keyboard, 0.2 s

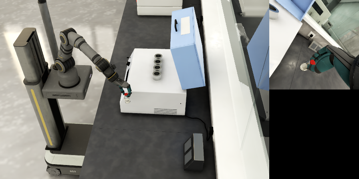R -108 1240 1330, 9 99 -3, 87 -10 -48, 14, tips 13 26 104, 18 52 105, 3 52 105. Camera 1489, -3 67 74, 100 5 0

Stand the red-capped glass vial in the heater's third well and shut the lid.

> d20 r31 w28 k1 q4 l2 x13
